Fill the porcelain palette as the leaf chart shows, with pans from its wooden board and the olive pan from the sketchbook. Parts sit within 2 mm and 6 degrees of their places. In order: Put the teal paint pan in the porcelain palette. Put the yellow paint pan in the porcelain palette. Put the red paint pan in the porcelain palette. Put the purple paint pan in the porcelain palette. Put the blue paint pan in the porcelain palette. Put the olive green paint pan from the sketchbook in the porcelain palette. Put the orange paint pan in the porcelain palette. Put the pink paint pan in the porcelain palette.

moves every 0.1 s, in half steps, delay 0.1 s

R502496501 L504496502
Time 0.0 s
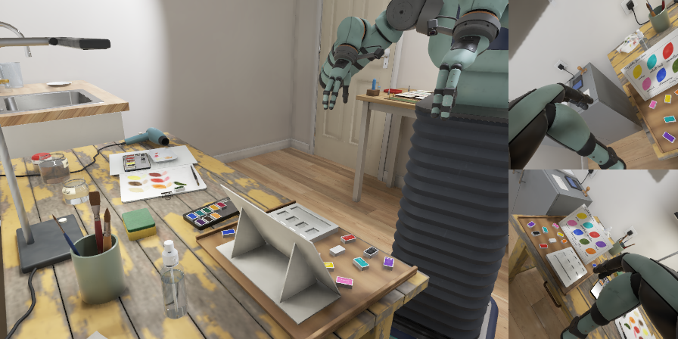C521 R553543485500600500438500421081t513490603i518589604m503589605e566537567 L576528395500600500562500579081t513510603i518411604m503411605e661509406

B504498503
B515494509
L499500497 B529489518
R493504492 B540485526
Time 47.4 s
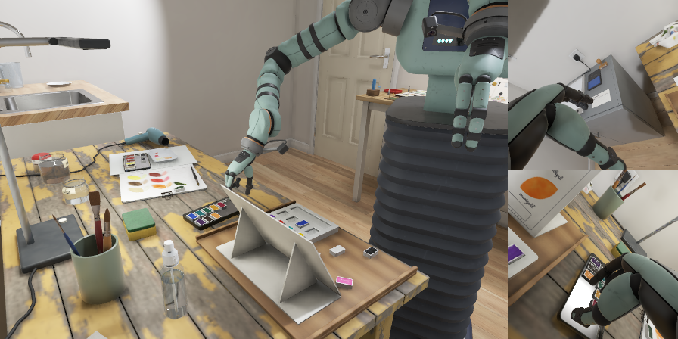C521 R483599461500600500420500440024t513514605i513565605m505537562e516518539 L563528359500600500548500588081t513510603i518411604m503411605e645509384

R416500559t500501500i500499500
R416500559t501512498i501490498m500500499
R415500558t500502500i499500500m500500501
R420500554
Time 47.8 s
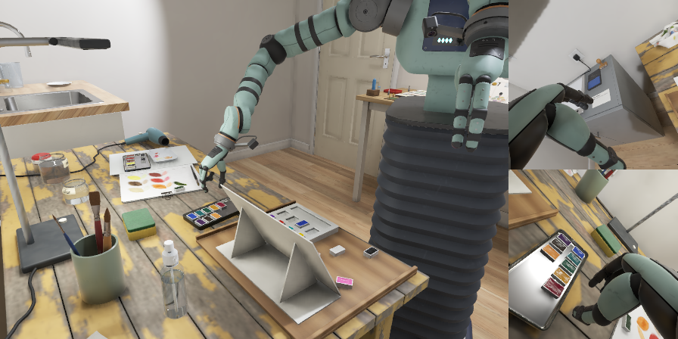C521 R462600476500600500420500440014t513520604i513557604m505537562e511509538 L563528359500600500548500588081t513510603i518411604m503411605e645509384

R440496542i499506501m500500501
R461496529
R471498521
R475498519
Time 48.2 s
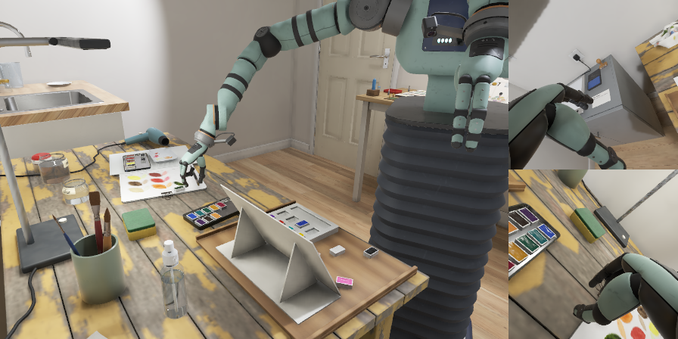C521 R450600484500600499420500440020t513517604i512562605m505537563e508505533 L563528359500600500548500588081t513510603i518411604m503411605e645509384

R474500521
R465500527
R455498534
R464500528
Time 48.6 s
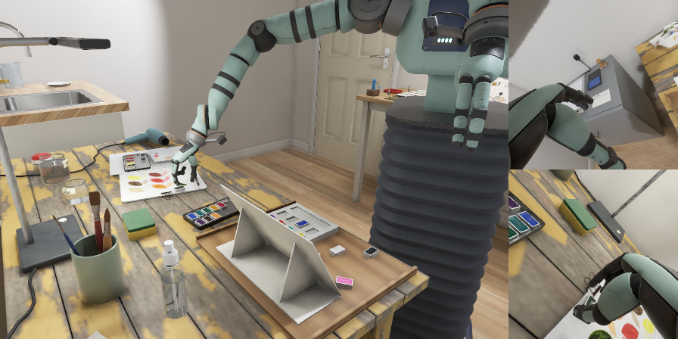C521 R443601488500600499420499441020t513517604i512562605m505537563e503500521 L563528359500600500548500588081t513510603i518411604m503411605e645509384

R480502518
R495502511
hold
R505498503
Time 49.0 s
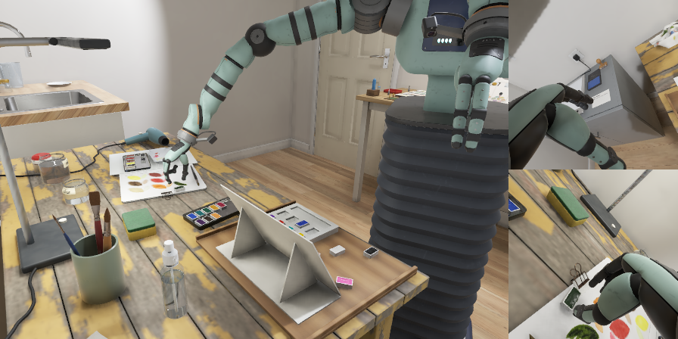C521 R437602493500600499420499440020t513517604i512562605m505537563e502503514 L563528359500600500548500588081t513510603i518411604m503411605e645509384

hold
hold
hold
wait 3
R514506497
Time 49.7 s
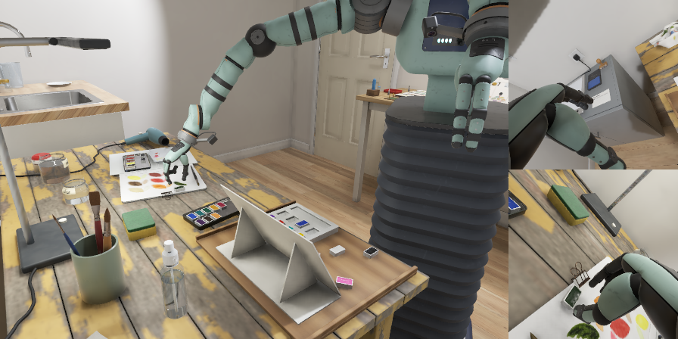C521 R437602493500600500420500440020t513517604i512562605m505537563e502503514 L563528359500600500548500588081t513510603i518411604m503411605e645509384

R520516492
R514516493
R508514496500498500500
R506510499
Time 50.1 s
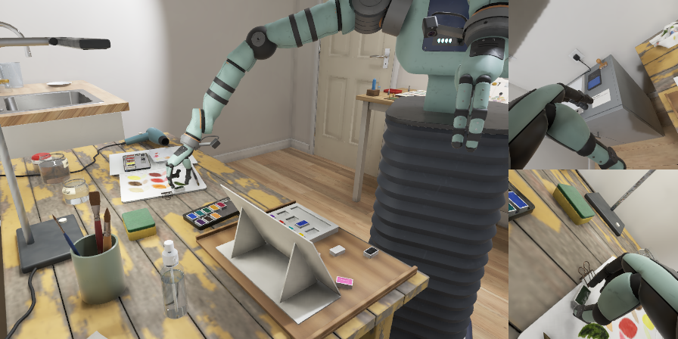C521 R439605492500600500420500440020t513517604i512562605m505537563e503506514 L563528359500600500548500588081t513510603i518411604m503411605e645509384

R503504499
hold
hold
R503494502
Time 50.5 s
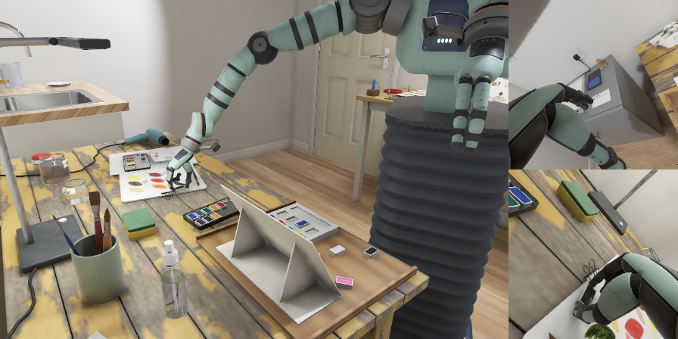C521 R439608491500600500420500440020t513517604i512562605m505537563e503508513 L563528359500600500548500588081t513510603i518411604m503411605e645509384

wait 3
Rt500505500i500496500
hold
Rt500505500i500495500
Rt500501500i500499500
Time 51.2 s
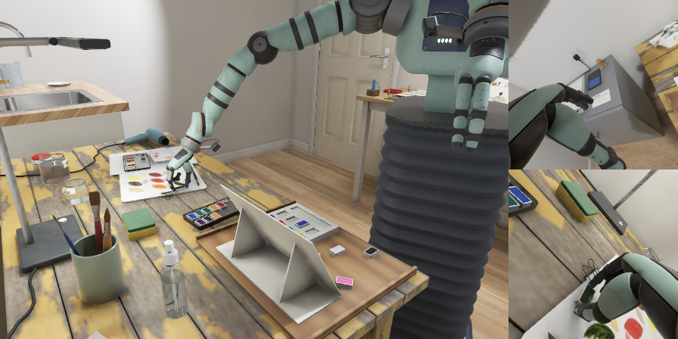C521 R439608491500600500420500440016t513520605i512560605m505536563e503508513 L563528359500600500548500588081t513510603i518411604m503411605e645509384

Rt500505499i501495499m500500498
Rt500507498i501493498m500500497
R507492500t500508498i501492498
R511484498i501493499m500500497
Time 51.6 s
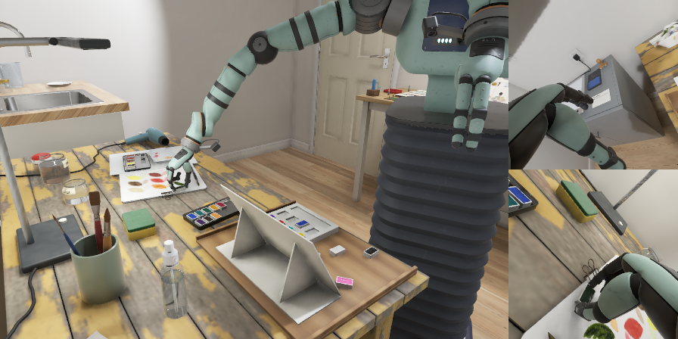C521 R439607491500600500420500440015t513520604i513559605m505537560e503508513 L563528359500600500548500588081t513510603i518411604m503411605e645509384

R516480494502502501500m500500497
R521480490501502503500
R524484490501500503500m500500497
R529488486
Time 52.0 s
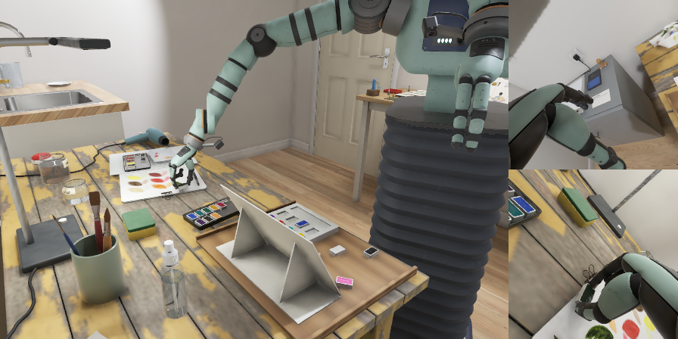C521 R442605490499600501420499441015t513521604i513559605m505537557e503504518 L563528359500600500548500588081t513510603i518411604m503411605e645509384

R534492482
R535484480500498500500t501506499m500501498
R543476476501500503500
R553476468501502506500
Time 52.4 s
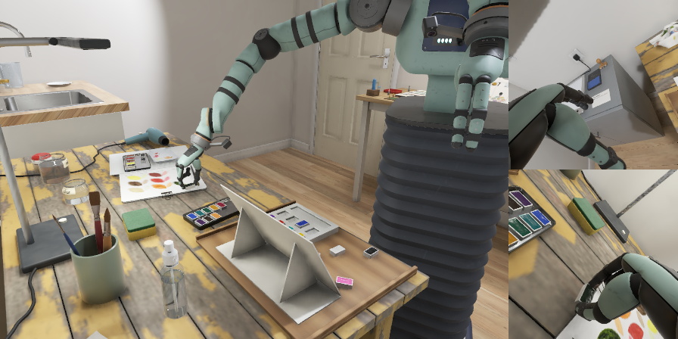C521 R448603486499600502420500440015t513521604i513559605m505537555e507506530 L563528359500600500548500588081t513510603i518411604m503411605e645509384

R560476461501502506500
R574480451499500504500
R586482445501500506500
R592484444501500506500
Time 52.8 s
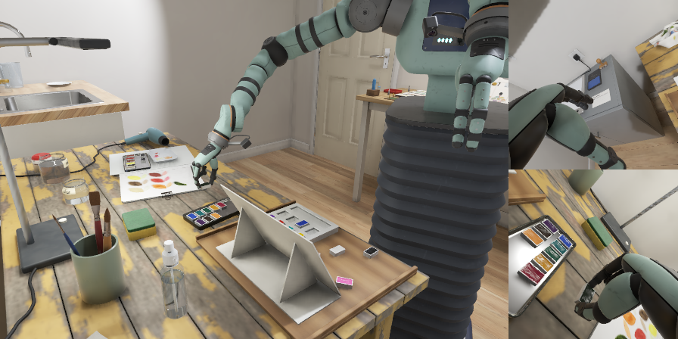C521 R463599477495600504420498440015t513521604i513559605m505538554e514513541 L563528359500600500548500588081t513510603i518411604m503411605e645509384

R593488442501500506500
R593490442502502504500
R592492444502502504500
R592494444502500504500
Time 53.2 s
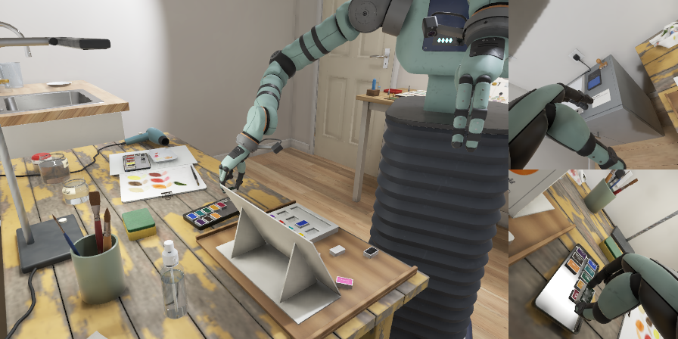C521 R485597463490599506419496441015t513521604i513559605m505538554e522526541 L563528359500600500548500588081t513510603i518411604m503411605e645509384

R593498445502500504500
R592500447504500505500
R590502445504500505500
R589504447502500504500e543558452
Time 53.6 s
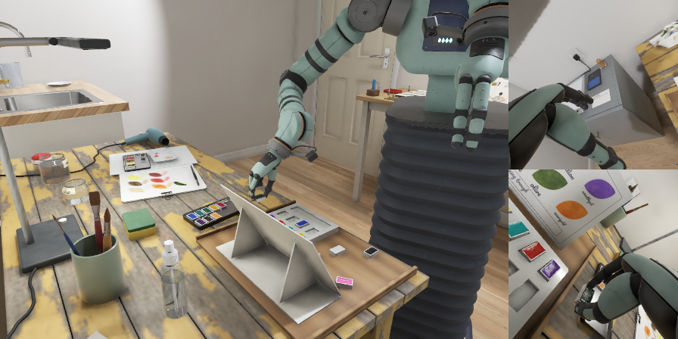C521 R502597452487599508419494441015t513521604i513559605m505538554e529536536 L563528359500600500548500588081t513510603i518411604m503411605e645509384

R581508451502500504500e540550452
R568510461504500505500e539542457
R551510472504500505500e531530465
R531510483
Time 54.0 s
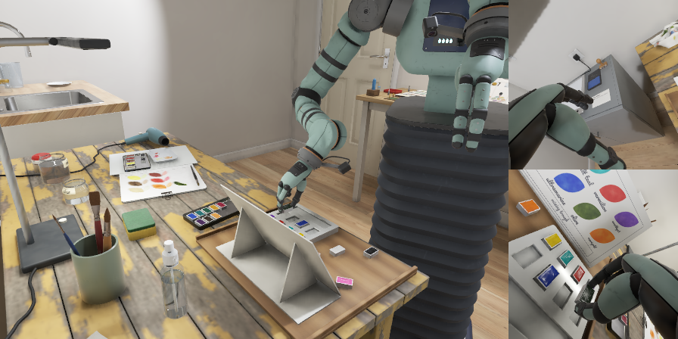C521 R518599442484598511419493441015t513521604i513559605m505538554e538548526 L563528359500600500548500588081t513510603i518411604m503411605e645509384

R516510494501500503500
R507504497
hold
hold
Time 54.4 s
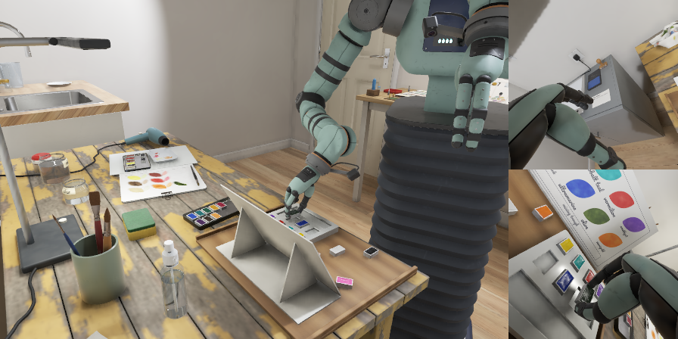C521 R520602440482598511419492441015t513521604i513559605m505538554e541550523 L563528359500600500548500588081t513510603i518411604m503411605e645509384

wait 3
R499496502
hold
hold
R502502501497502501500
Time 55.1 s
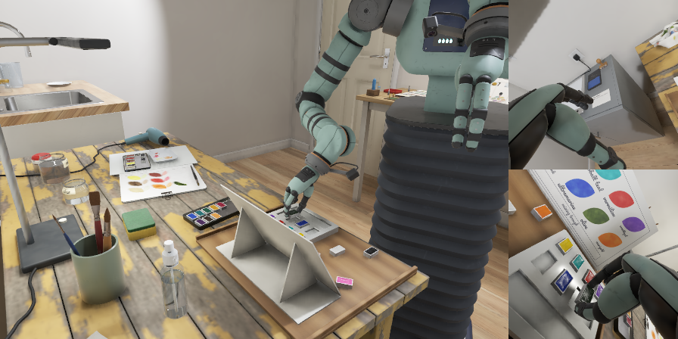C521 R520601440482598511419492441015t513521604i513559605m505538554e541550523 L563528359500600500548500588081t513510603i518411604m503411605e645509384

R503508502t502507499
R503508502499502502500
R503504502
R504500501498500499500
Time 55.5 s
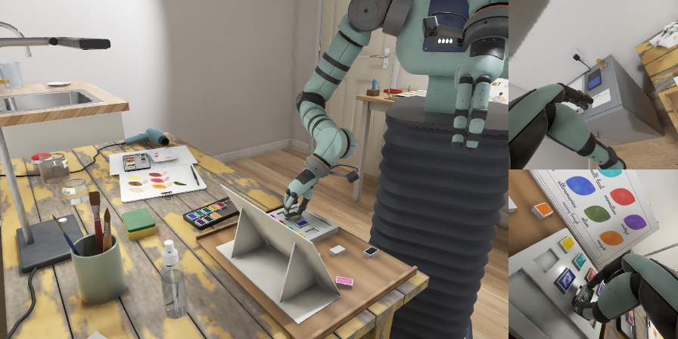C521 R520603440482598510419491443015t514521604i513559605m505538554e542551523 L563528359500600500548500588081t513510603i518411604m503411605e645509384

R504500501497500498500
R502500501494500491500
R501500503491500484500
R497500505487500479500
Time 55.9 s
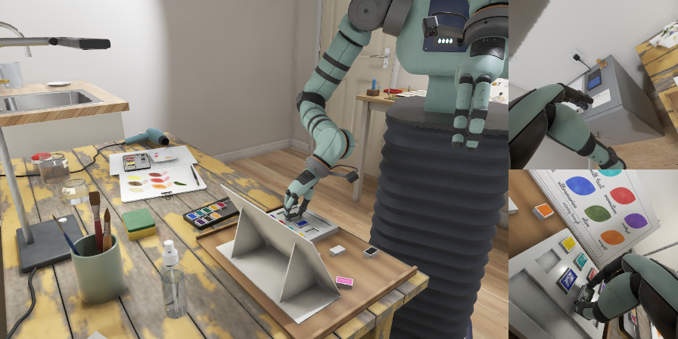C521 R520604440485599508418492443015t513521604i513559605m505538554e541550524 L563528359500600500548500588081t513510603i518411604m503411605e645509384

R497502505486500478500
R498500503490500486500
hold
hold
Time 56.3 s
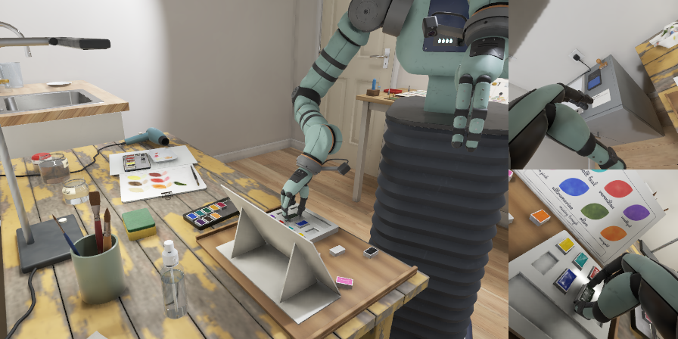C521 R520604440499600499418498443015t514521604i513559605m505538554e538547528 L563528359500600500548500588081t513510603i518411604m503411605e645509384

R503498499
R503498499500500500500t500505499i500494499
Rt500502500i500498500
Rt500499500i500501500
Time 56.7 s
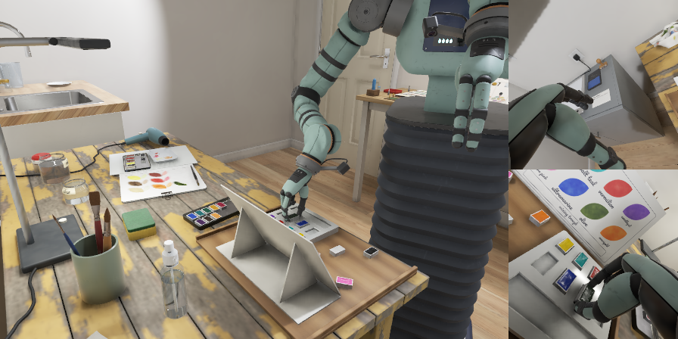C521 R520604440499600499418499443015t514521604i513559605m505538554e538547528 L563528359500600500548500588081t513510603i518411604m503411605e645509384

Rt500499500
Rt500498500i500502500
Rt500497500i500503500
Rt501496500
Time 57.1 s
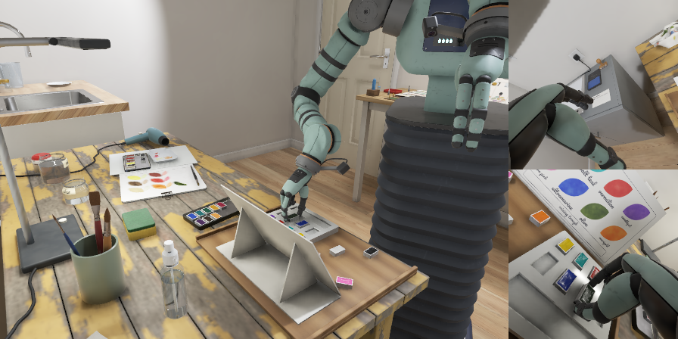C521 R520604440499600499418499443018t514519605i513561606m505538554e538547528 L563528359500600500548500588081t513510603i518411604m503411605e645509384

Rt501496500
Rt501496500
hold
hold
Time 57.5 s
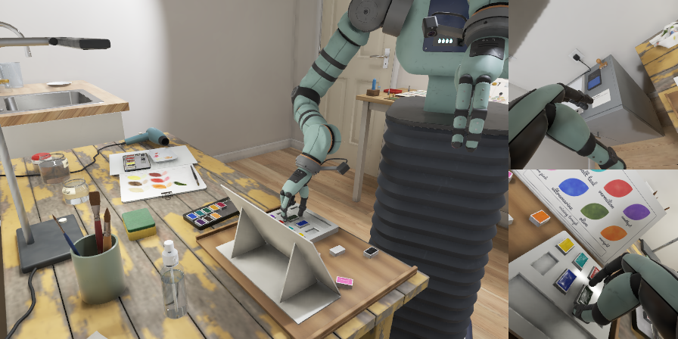C521 R520604440499600499418499443022t515516604i513564606m505538554e538547528 L563528359500600500548500588081t513510603i518411604m503411605e645509384

R503492495
R505484486500498500500
R508482467500496500500t499500500m500499503e490502469
R510486446500494500500m500500505
R512488433500492500500m500499506
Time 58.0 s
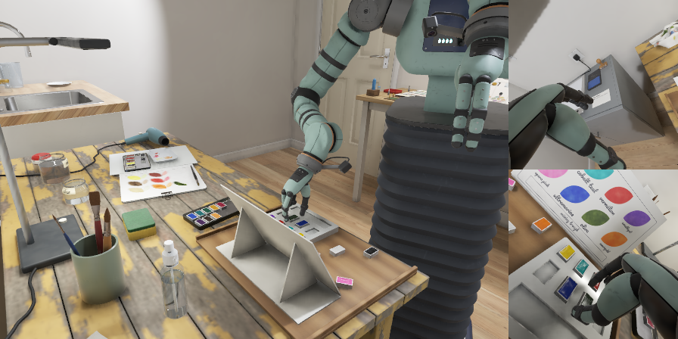C521 R521602435499600499419499442023t514515604i513564606m505537555e537548521 L563528359500600500548500588081t513510603i518411604m503411605e645509384

R515490425500490500500t499500500m500500505
R515492421500490500500
R513494424500492500500m500500502
R513494434500492500500
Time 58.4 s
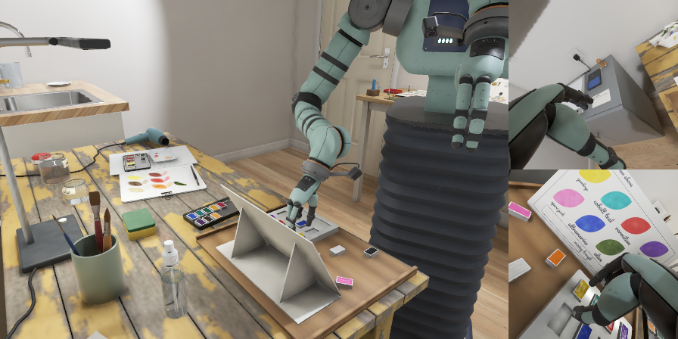C521 R523601420500600500423499437023t513515604i513564606m505537561e537550510 L563528359500600500548500588081t513510603i518411604m503411605e645509384

R513496446500492500500e494494445
R508500464500492500500
R505502479
R504500491498498499500
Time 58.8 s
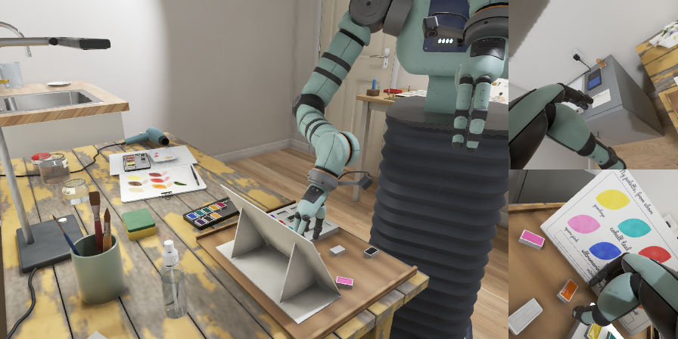C521 R525602407500600500427500432023t513515604i513564606m505537562e536549497 L563528359500600500548500588081t513510603i518411604m503411605e645509384

hold
R501496503
hold
R503498499
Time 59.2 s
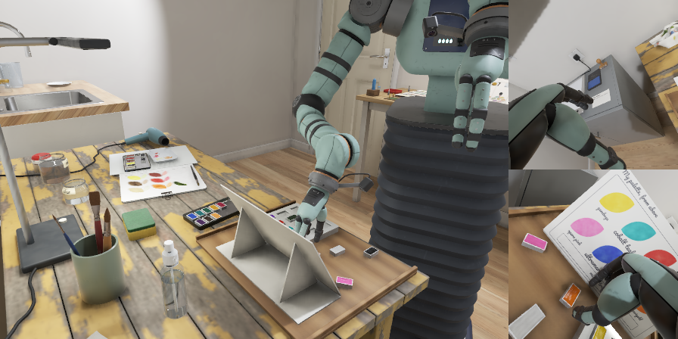C521 R525602406500600500427500432023t513515604i513564606m505537562e536549497 L563528359500600500548500588081t513510603i518411604m503411605e645509384

R509508494
R515518489
R511518491
R504516498
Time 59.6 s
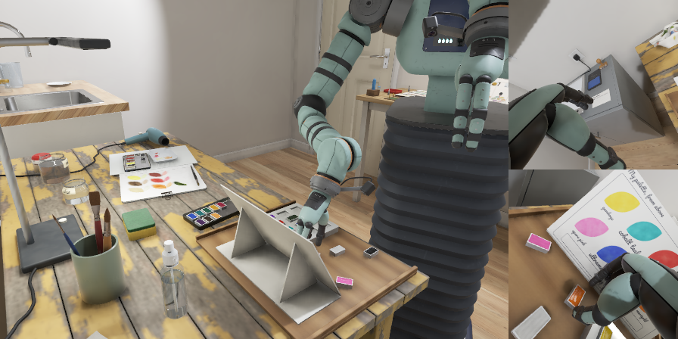C521 R526605405500600500427500432023t513515604i513564606m505537562e537550495 L563528359500600500548500588081t513510603i518411604m503411605e645509384

R502510501499498502500
R502504501
R502500501500500500500
hold
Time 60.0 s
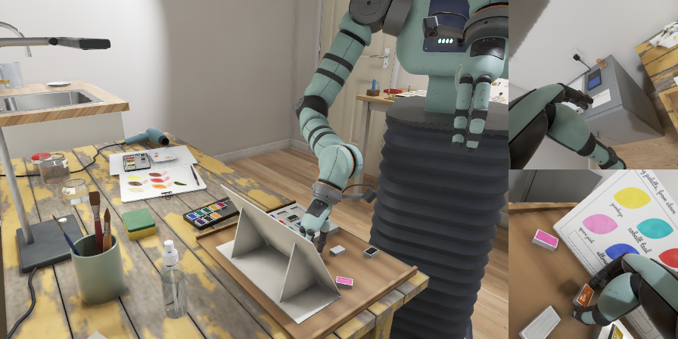C521 R526607405500600500428499431023t513515604i513564606m505537562e538550495 L563528359500600500548500588081t513510603i518411604m503411605e645509384

hold
Rt499505500i500494500
hold
Ri500494500
Rt500504500i500494500
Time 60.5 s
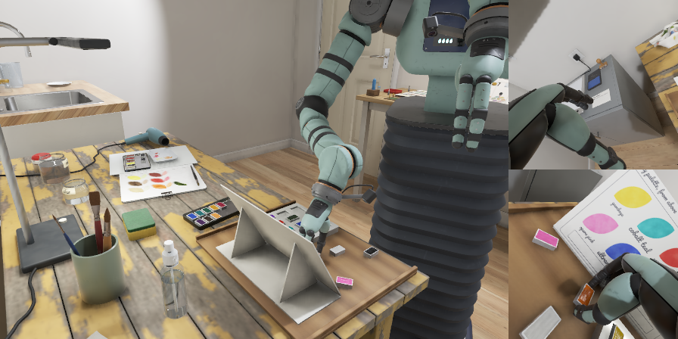C521 R527607404500600500428500431018t513518604i513560606m505537562e538550494 L563528359500600500548500588081t513510603i518411604m503411605e645509384

Rt500503500i500495499
Rt501506499i501492498m500500498
R501492503i501493498m500500497
R500482507t501510498i501492498
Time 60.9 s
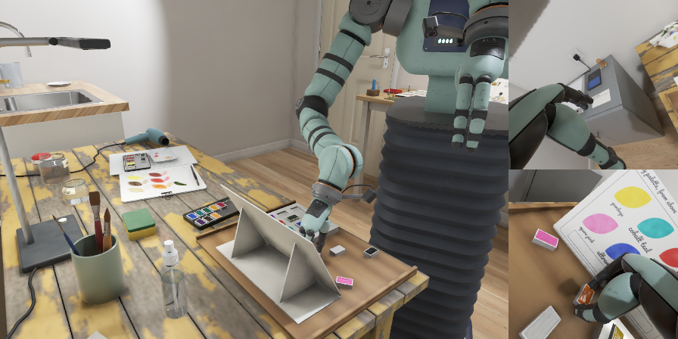C521 R526607405500600500428500431016t513518605i513557606m505537561e538550494 L563528359500600500548500588081t513510603i518411604m503411605e645509384

R498474518502502504500m500500497
R492470536503504507500t501509498
R487470559504506508500
R481474577506508509500m500500497
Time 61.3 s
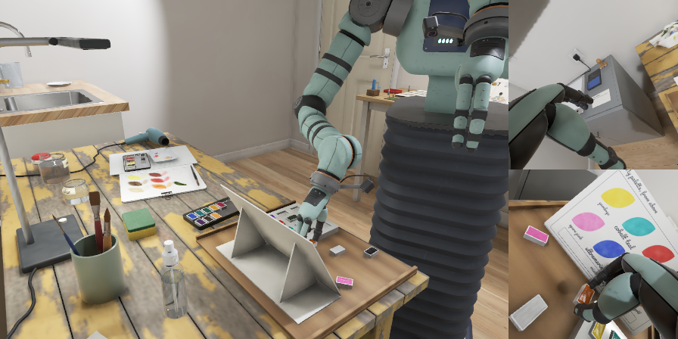C521 R525602410497600501426498433015t513519604i513557605m506537558e537550499 L563528359500600500548500588081t513510603i518411604m503411605e645509384

R479480585506506509500e489492570
R476486588505506511500e486486573
R475492587505508511500
R476498588506506509500
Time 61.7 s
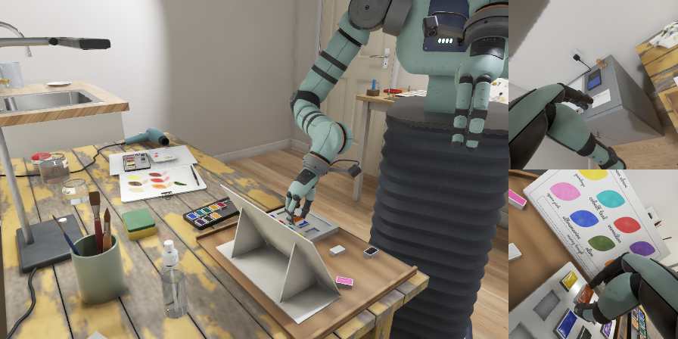C521 R520598429490599505423495436015t513519604i513557605m506537555e536549514 L563528359500600500548500588081t513510603i518411604m503411605e645509384

R480502579504506508500
R483506564504508508500
R488510545506506509500
R495510525504504508500
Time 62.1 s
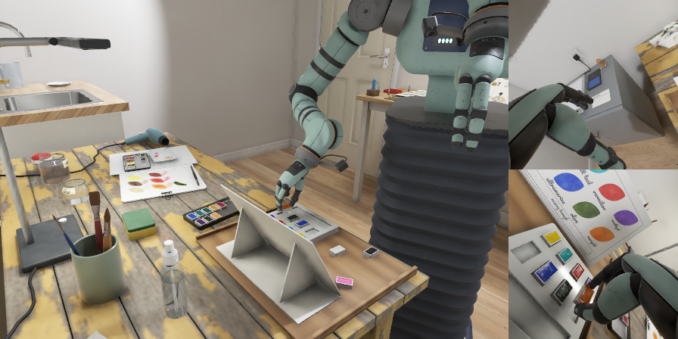C521 R515600445485598509420493440015t513519604i513557605m506537555e536546528 L563528359500600500548500588081t513510603i518411604m503411605e645509384

R499508512
Rt499508498m500501499
R503498502
hold
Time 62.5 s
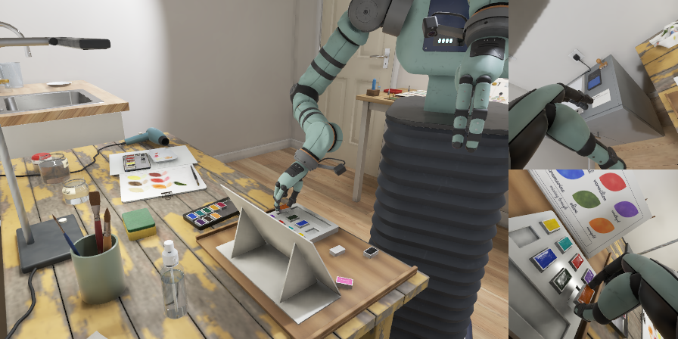C521 R515602447482598511420492441016t512519604i513557605m506537554e537546530 L563528359500600500548500588081t513510603i518411604m503411605e645509384

hold
R503502499
R503506499
R503506499
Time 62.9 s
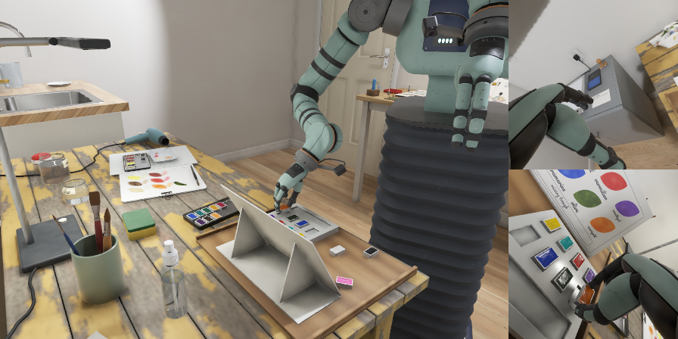C521 R515603447482598511420492441016t512519604i513557605m506538554e537546530 L563528359500600500548500588081t513510603i518411604m503411605e645509384

R503504499t502508499
Re495498497
R503498502498502499500
R503498502494502491500
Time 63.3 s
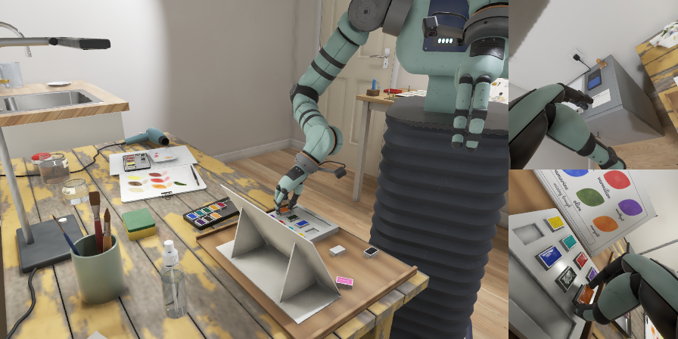C521 R515604447482598511420492441016t513519604i513557605m506538554e537546530 L563528359500600500548500588081t513510603i518411604m503411605e645509384

R501498503490500483500
R498500503487500479500
R497500505486500478500
R498498503490500486500
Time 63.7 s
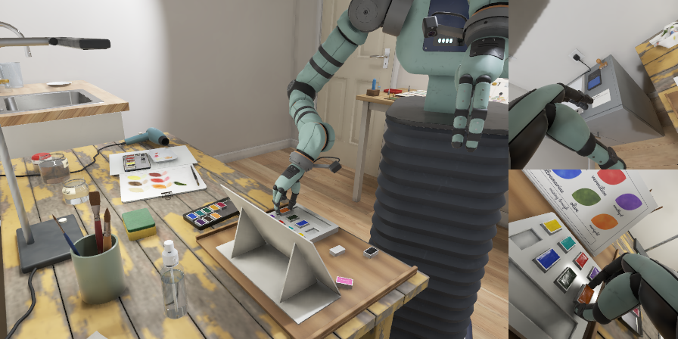C521 R515604447495600503419498442016t513519604i513558605m506538554e535543532 L563528359500600500548500588081t513510603i518411604m503411605e645509384

hold
hold
Rt500506499i501494499
Rt500502500i500498500
Rt500499500i500501500
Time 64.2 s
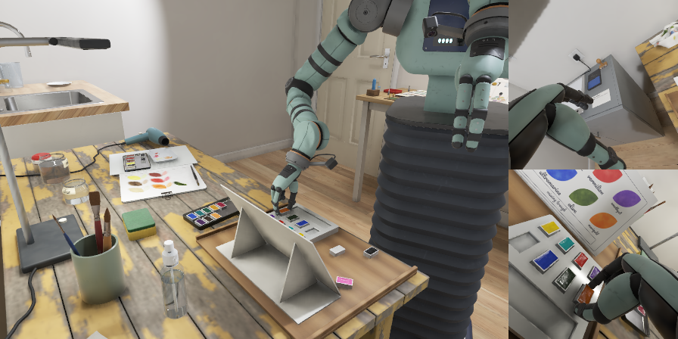C521 R514604448499600500419499442016t513519604i513558606m506538554e533542534 L563528359500600500548500588081t513510603i518411604m503411605e645509384

Rt500499500i500501500
Rt500498500i500502500
Rt500497500i500502500
Rt500496500i500504500
Rt500496500
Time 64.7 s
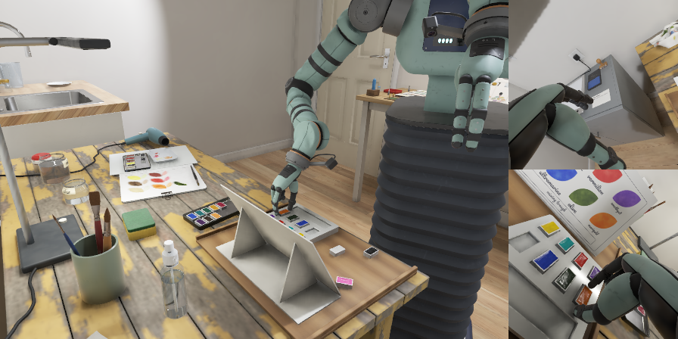C521 R514604448499600500419499442020t513516605i512560606m506538554e533542534 L563528359500600500548500588081t513510603i518411604m503411605e645509384

hold
Rt500498500
hold
R506492495500498500500t501499500
R508484484500496500500i500499500
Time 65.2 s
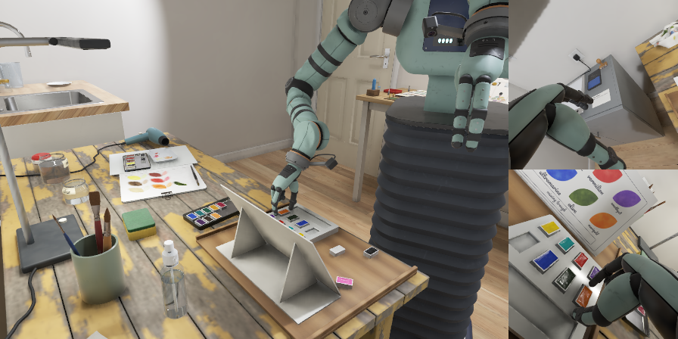C521 R514604448499600500419499442025t513513605i512563606m506538554e533542534 L563528359500600500548500588081t513510603i518411604m503411605e645509384

R513482467500490500500t500502500i500500499m500499503e484500474
R519482450500482500500m500499506
R526482433500478500500i500501500m500499506
R532486420500478500500m500500505
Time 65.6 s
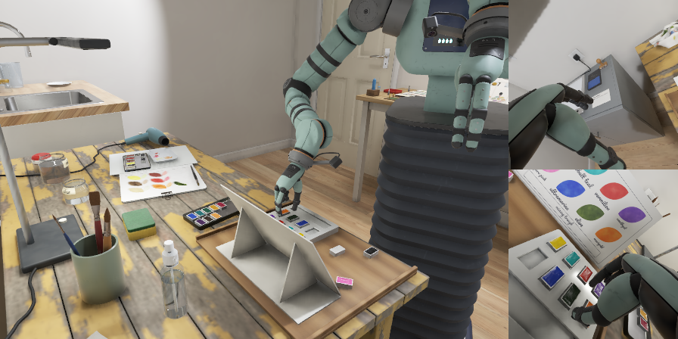C521 R518601439499600500425499434023t513514605i512563605m506536558e530543526 L563528359500600500548500588081t513510603i518411604m503411605e645509384

R533488416500478500500
R531488415498478499500t500501500
R533490416498478499500
R533492416500478500500m500500501e495498419
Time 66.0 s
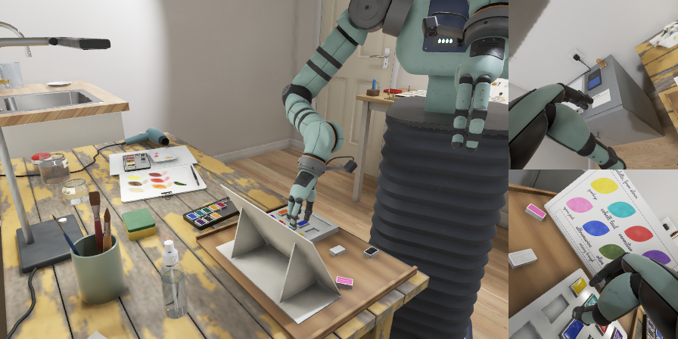C521 R523599422499600500435499424023t513515605i512564605m506537562e529545514 L563528359500600500548500588081t513510603i518411604m503411605e645509384

R533494416500478500500
R533496416500478500500
R532500418498478499500
R530500421498478499500
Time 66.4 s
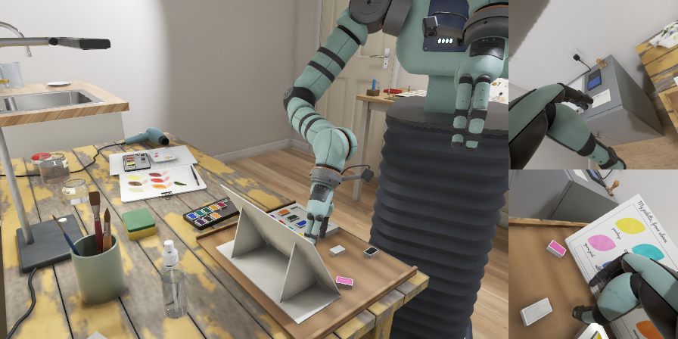C521 R530599403499600501449500414022t513515605i512564605m506537562e529544496 L563528359500600500548500588081t513510603i518411604m503411605e645509384

R526502433500478500500
R522504447500480500500
R515504467498484499500
R510504482498488499500
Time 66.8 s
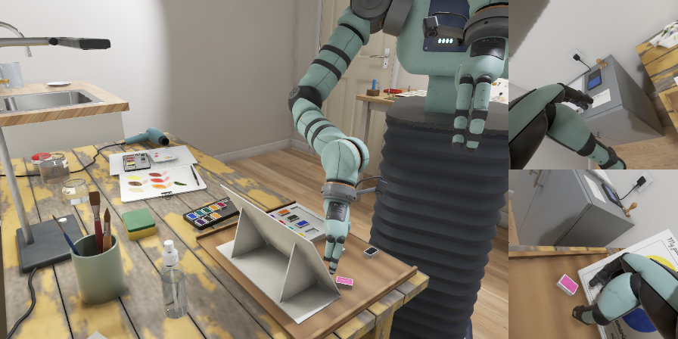C521 R535601387499600501464501407022t513515605i512564605m506537562e531542481 L563528359500600500548500588081t513510603i518411604m503411605e645509384

hold
hold
R500496500
hold
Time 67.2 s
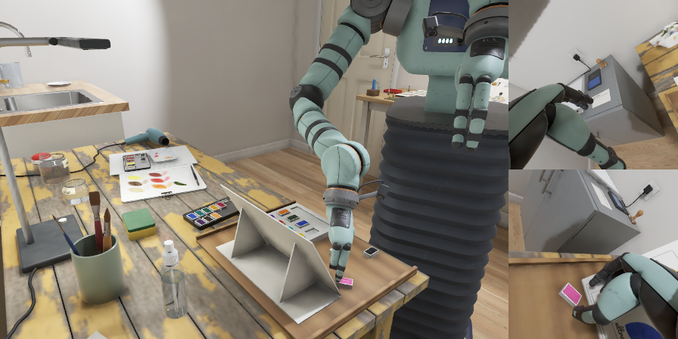C521 R536602385500600500469500405022t513515605i512564605m506537562e531541479 L563528359500600500548500588081t513510603i518411604m503411605e645509384

hold
R513502499499498502500t500503500i500497500
R522508496t500505500i500494500
R517510497
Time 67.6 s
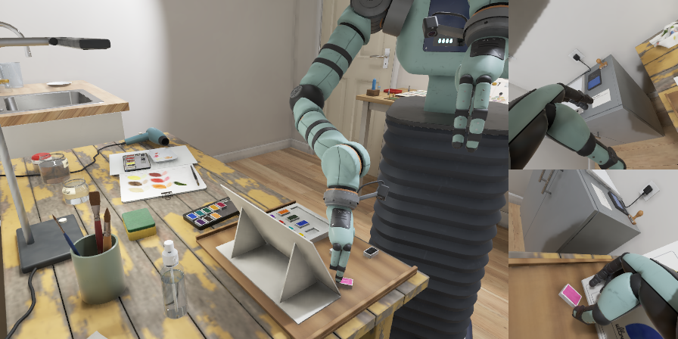C521 R537602384500600500470500405022t513516605i512563605m506537562e532541478 L563528359500600500548500588081t513510603i518411604m503411605e645509384

R507512500t499505500i500495500
R503514502t500504499i501495499
R502512501t501513497i502487497m500500498
R502508501t500502499i500497499m499500500
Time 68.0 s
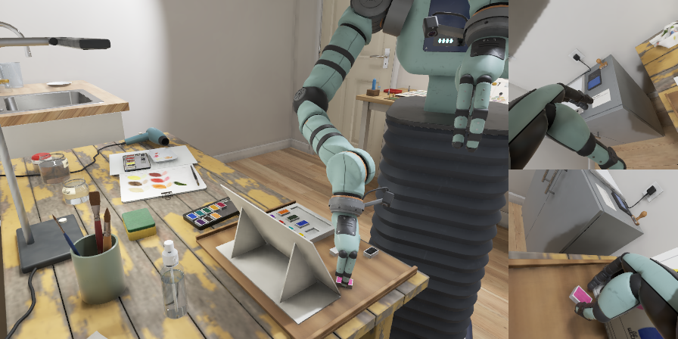C521 R539606384499600500470500405013t513522604i513557605m506537562e534542477 L563528359500600500548500588081t513510603i518411604m503411605e645509384

R502504501t501507498i501493498m500500498
Rt500496501i499506501m500500501
Rt500496502
Rt499495502i498507502
